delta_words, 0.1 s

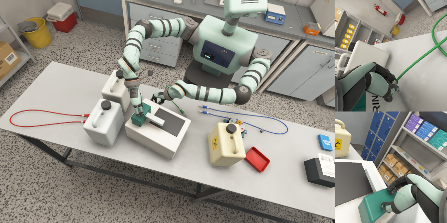R -50 650 406, 20 98 -3, 3 -3 -100, 27, tips 11 20 105, 20 59 105, 6 60 106. L 24 801 536, -14 96 -23, 87 0 -49, 4, tips 14 -31 104, 20 -45 105, 5 -50 105. Base. Camera 853, 9 85 52, 99 -11 0

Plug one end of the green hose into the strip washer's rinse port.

R left 1 down 20 near 3 tipaway 1 ccw 1 open 8t494500499i500501500m501516504 L left 2 down 2 near 2 tipaway 0 close 4t509453461i494524485m498528482 B500500500
